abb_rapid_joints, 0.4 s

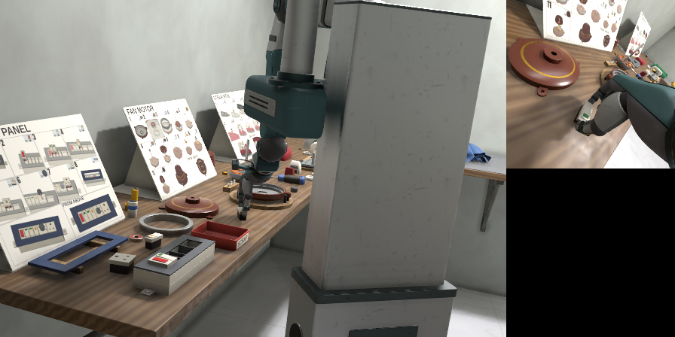R joints -2 76 101 -35 10, 569 39 30, 2 11 -99, 99 -10 0, 27, tips 15 17 125, 15 74 126, 7 44 71. Torso joints 860. Base. Camera -942 523 504, 93 -31 -22, -29 -95 10
MoveAbsJ [-2.1,76.2,101.2,-35.1,10.0], vmax, fine, tool0;
g_MoveTo 26.9;
Set_thumb [14.7,17.0,124.6];
Set_index [15.0,74.1,125.8];
Set_middle [6.6,43.8,71.3];
Set_torso [859.5];
Set_base [0.0,0.0,0.0];

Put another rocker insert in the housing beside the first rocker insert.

MoveAbsJ [-0.9,78.3,102.8,-42.5,30.3], vmax, fine, tool0;
g_MoveTo 23.7;
Set_thumb [15.1,19.1,124.6];
Set_index [15.3,72.1,125.5];
Set_middle [6.6,43.7,71.6];
